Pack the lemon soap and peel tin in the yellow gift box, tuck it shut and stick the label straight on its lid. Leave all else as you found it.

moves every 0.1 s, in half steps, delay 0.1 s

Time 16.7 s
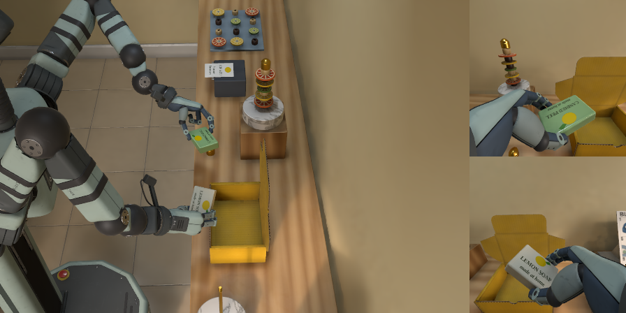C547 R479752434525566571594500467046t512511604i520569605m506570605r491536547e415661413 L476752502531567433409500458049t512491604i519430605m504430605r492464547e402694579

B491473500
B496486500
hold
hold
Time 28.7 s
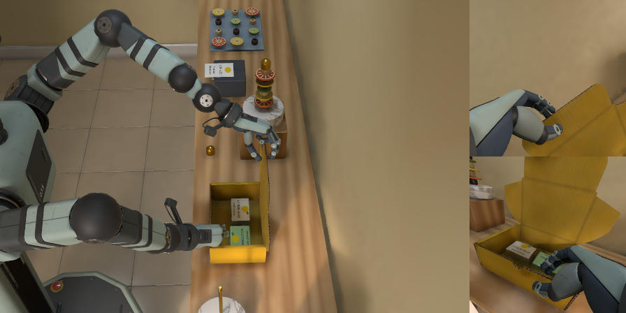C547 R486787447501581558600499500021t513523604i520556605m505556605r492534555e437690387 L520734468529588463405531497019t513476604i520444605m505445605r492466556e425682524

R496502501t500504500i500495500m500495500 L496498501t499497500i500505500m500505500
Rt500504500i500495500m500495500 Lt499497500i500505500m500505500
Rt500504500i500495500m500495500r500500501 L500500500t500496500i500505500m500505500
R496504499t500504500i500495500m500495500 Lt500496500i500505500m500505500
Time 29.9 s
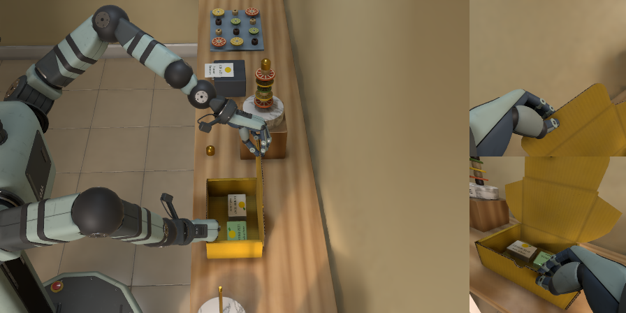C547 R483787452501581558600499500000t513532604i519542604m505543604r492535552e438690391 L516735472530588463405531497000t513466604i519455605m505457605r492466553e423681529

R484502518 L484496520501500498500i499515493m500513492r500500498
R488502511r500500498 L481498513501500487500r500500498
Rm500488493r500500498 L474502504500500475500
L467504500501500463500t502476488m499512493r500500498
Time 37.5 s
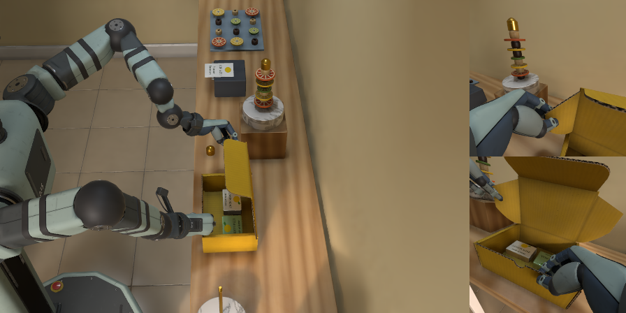C547 R480787456501581558600499500000t513533604i519543604m503544604r492536547e438690394 L499764501561566456440501420000t513465603i518455605m504455605r492466552e420708555

Rt503523489 L480508453496464493500e564472362
L486504460497472495500t501483493i497509496m500508496r500500499e538442365
L498496490500494500500t499494498i498504499m500502499e501438440
Rt502518492i499494497m501491495 L506492517503516503500t498499500i499501500m500499501r500500501e474456527
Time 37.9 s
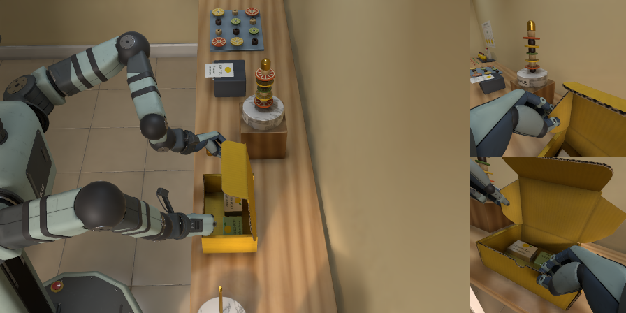C547 R480787455501581559600499500000t512533604i519543604m503543604r492536547e438690394 L497765494572562469460501408000t516466604i520454605m505457604r492466550e433702530

Rt500506498i500498499m501497499 L511492534504528507500t498499499i500500499m500499500e458478581
R498500507498500500500t500499500i500501500m499500500 L513492536504532507500i499501499
R499500504m499500500 L513494526503528503500
Ri500501500m499501500 L512494516500520502500t499500500i500499500m500499500
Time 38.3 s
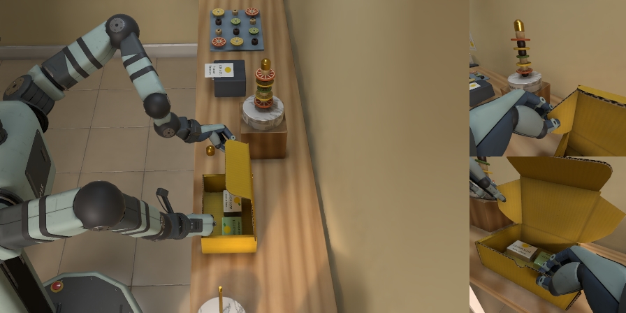C547 R480787456501581558600499500000t512531604i519544604m504544605r492536547e438690394 L499764500562566458443501418001t514468604i520454605m505454605r492466551e426695540

R500496498t500500499i500501500m499501500 L511494510500516502500t500504500i500495500m499495500
R500488498t500498500i500503500m499503500 L511494510500516500500t499502500i500497500m500496500r500500501
R501466498t500493500i500507501m500508500r500499502 L509496510500516500500t499505500i500495500m500494500r500500502
R506444492502500500500t501488500i500511501m501511500r500498505 L505492513500516500500t499502500i500498500m501498500r500500502
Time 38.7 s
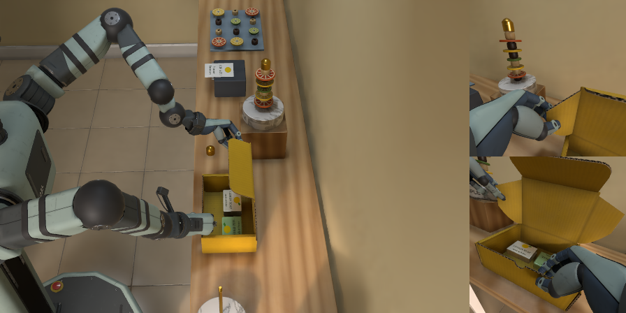C547 R480786456501581558600499500004t512530604i519546604m503546605r492536547e438689394 L502763502556567451434501425007t514470604i520450605m504450605r492466551e420697550

R520436466506502499500t501490500i501511500m502511500r500498506 L496476524500510500500t500505500i500495500m501496500r500500502
R538438437510506500500t500495500i501507500r500499505 L481464532502508500500t500503500i500498500m501498500r500500502
R551440415512508499500r500500504 L458464521505518503500t500506500i500495500m500495500r500500502
R557442407514508499500 L439478505509532504500t500507500i500494500m500494500r500500502
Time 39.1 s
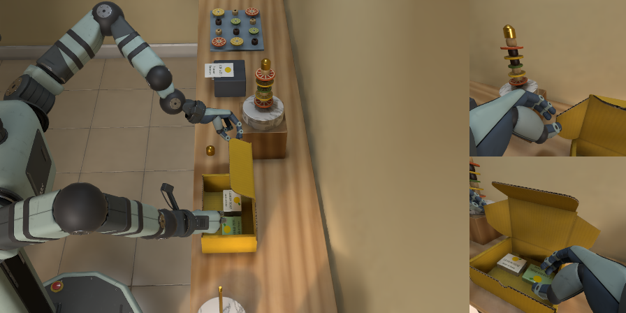C547 R486773447503579562600499497026t513520604i520557605m505558605r492534553e432682386 L500758508552567447427502431015t513474604i520446605m505446605r492466554e414696557

R559444407514508499500i500501500 L426504477514546505500
R560444409514510499500r500500501 L425528449514554507500
R561446413514510499500 L439548422515554509500
R562454425515508500500 L457562410514552507500m500499501
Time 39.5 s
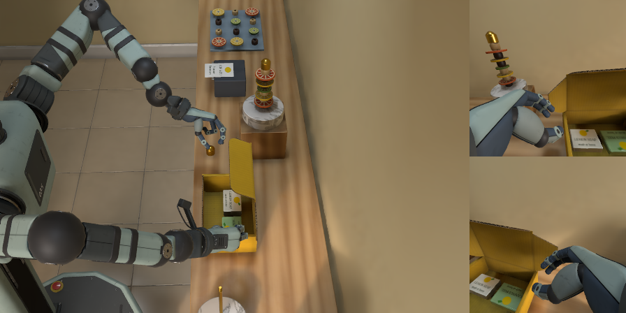C547 R499761429508572569600499490026t512520604i520558605m505559605r492534555e426682371 L485761500529574440409503459027t513480604i520441605m505441605r492466555e404697565

R562474458 L469566409514546505500e557522465
R557494496504502499500 L476564421510538506500
R545504522 L485552448505526505500
R533504525 L493538471502514501500
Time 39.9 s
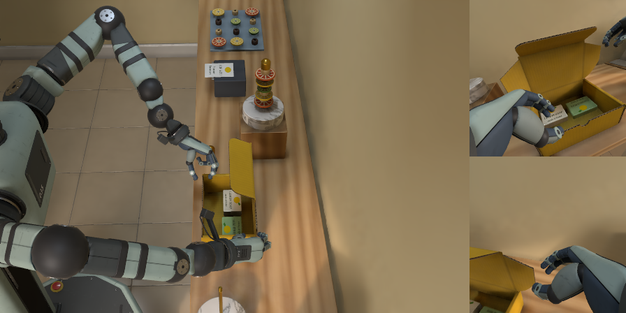C547 R512757422509568573599500487026t512520604i520559605m505559605r492534555e427685368 L479775483507581442401501489028t513481604i520441605m505440606r492466555e413701559

R516500515 L495518489502506500500
hold
L496498499
hold
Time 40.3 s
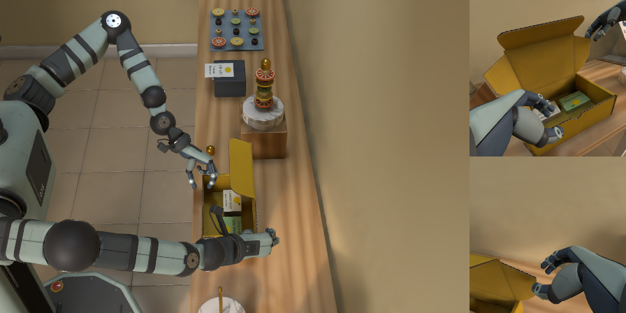C547 R516757425509568573599500487026t512520604i520559605m505559605r492534555e430687371 L478778481505582442400501493028t513481604i520441605m505440606r492466555e417703556

R498500500i500499500 L500502500t500499501m500502500
R492506502500502500500t501503500m500499500 L500510500t500498500m500502499
R488512503500504500500t500500501 L498518500t500492499i500503500m500505499r500500499
R490518511t500501500m500500501 L499526502498502500500t500498500i500502501m500502500r499500500
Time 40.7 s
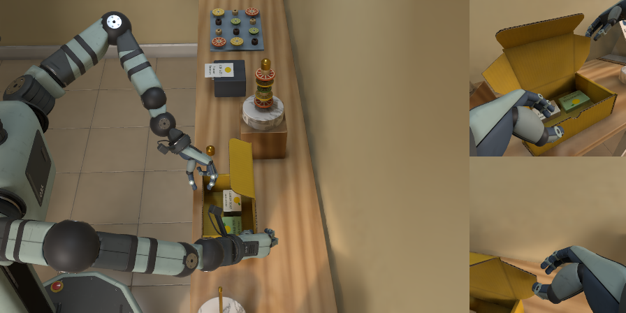C547 R515758425510568573599500486025t513521604i520558605m505558605r492534555e430687371 L478780480505582442400501493026t513480604i520441605m505442605r492466555e418703556

R497522521t501507499i500496500m500497500r500500499 L499528502t500497500i500504500m500503500r500500501
R502522524t500501500i500499500m500499500r500500501 L499522502t500498500i500504500m500504500r500500501
R501518520t500504500i500497500m500496500r500500501 L498514500t500497500i500506500m500505500
R499510513i500496500m500496500r500500501 Lt500497500m500505500
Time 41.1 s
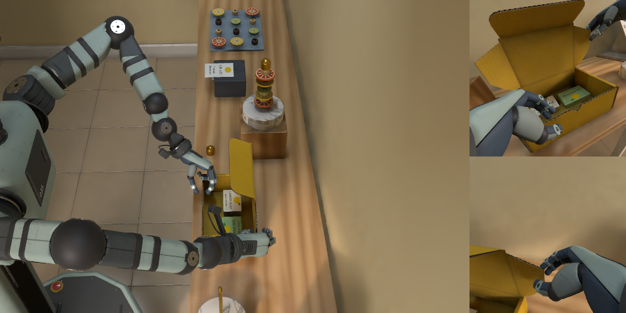C547 R515763429511568573599500486020t513524604i520556605m505556605r492534555e432689373 L479785481504581442400500494017t513475604i520445605m505446605r492466556e419707556

Rt500503500m500496500 Lt500497500i500505500m500505500
Rt500503500i500496500m500495500 L498500499t500497500i500506500m500505500
Rt500503500i500496500m500495500 L498500500t499497500i500506500m500505500
Rt500503500i500496500m500495500 Lt499497500i500506500m500505500
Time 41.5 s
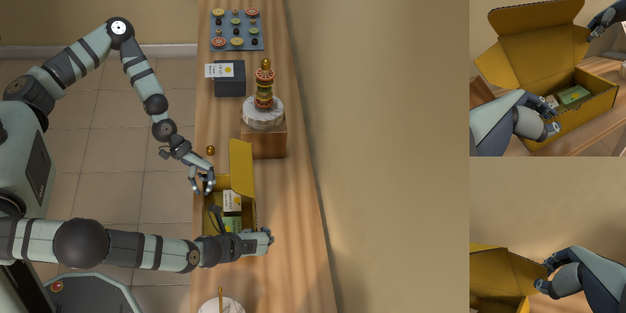C547 R515764430511568573599500486012t513527604i520551605m505551605r492534556e433690374 L478786481504581442400500494008t513472604i520451606m505452605r492466556e419707556

Rt500503500i500495500m500495500 L498500500t500497501i500506500m500501500
R498500500t500504500i500495500m500495500 Lt500496500
R496500501500504500500i500495500m500495500 Lt500496500i500501499
R490500502500514500500t500504500i500495500m500496500 Lt500494500m500499500
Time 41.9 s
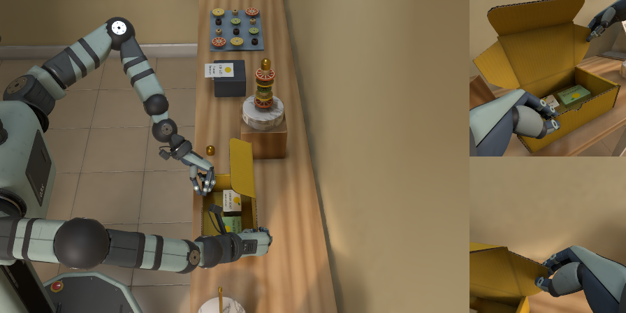C547 R515764430511568573599500485003t513530604i520546605m505546605r492534556e433690374 L479786481504581442400500494002t513469605i521456606m505454605r492466556e419708556

R481500505500528500500t500507497i499497498m500496497r500500499 Lt501493498i498507498m500504499r500500499
R469502508500544500500t501517493i498494496m499492495r500500497 Lt502484493i497512496m499508496r500500497
R460504512500554500500t503523488i497491494m499488492 Lt503477488i495517493m499512493
R457504517498558500500t503521490i498491496 Lt503476488
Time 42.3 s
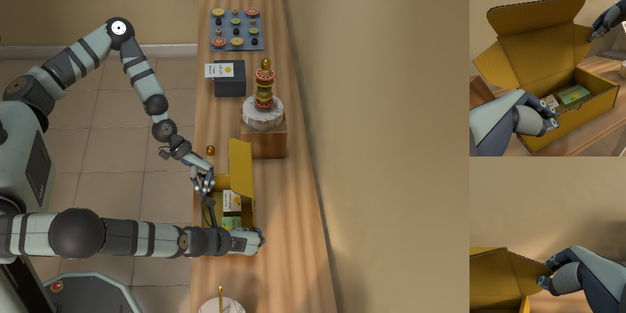C547 R512764431528567568593500462000t512533603i519543604m505545605r492534554e432686377 L478786481504581442400500494000t512467605i521457606m505456605r492466554e419708556

R456508521498558500500m500487492r500500498 Lt504474487m499510495r500500498
R458508529500554498500t504519491m499486492r500500498 Lr500500498
R461510533501552498500r500500498 Lm499509496r500500498
R468510537503548497500
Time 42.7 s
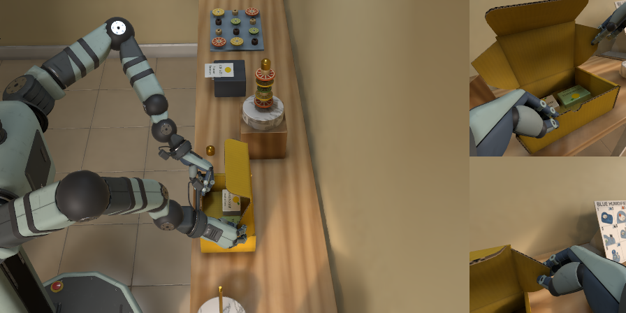C547 R504765434553567552571499430000t513534603i520543605m505545605r492534552e433681393 L478786481504581442400500494000t512467604i521458606m502457604r492466552e419708556

R473510542505544495500i497490495m498488493r500500498 Lr500500498
R479508540504538493500
R485506531502528493500t501516494i497492497m498492496 Lt503480491i496511495m500507496
R497502505500504500500t500506498i498497499m503498499r500500501 Lt501493498i499504499m500502499r500500501
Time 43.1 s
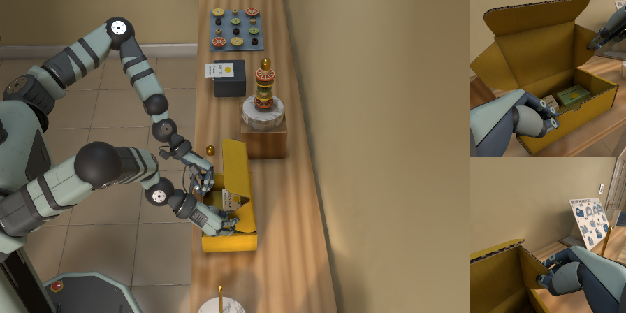C547 R500766441569563536548499412000t515533604i521544605m502542603r492534550e434686415 L478786481504581442400500494000t512467604i521458606m504457605r492466550e419708556

R506500482499484504500t499500500i499500500m504502501 Lt500501500i501500500m499500500
R505498478499484504500m503502501 Li501500500m500499500
Rm501501500 Li500499500m500499500
R498500500500498500500 Lt500500499i500498500m500498500
